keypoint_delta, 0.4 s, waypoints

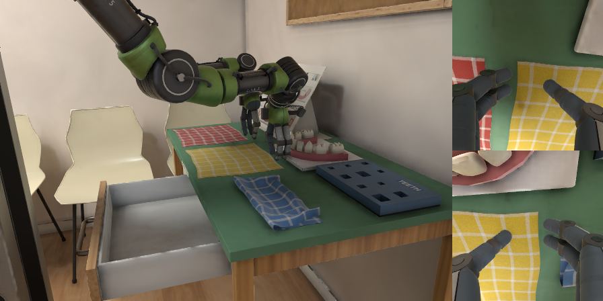R 136 318 981, 0 100 -2, 29 -2 -96, 40, tips 0 -29 145, 12 28 146, -12 28 146. L 78 318 1216, -1 100 1, 29 1 -96, 40, tips 0 29 145, 12 -28 147, -12 -28 147. Base. Camera 1147, -1 30 95, 100 4 0

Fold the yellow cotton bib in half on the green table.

R501531498502500506505500497t500500500i500500500m500500500 L501531500501501497498501505t500500500i500500500m500500500 B500500500
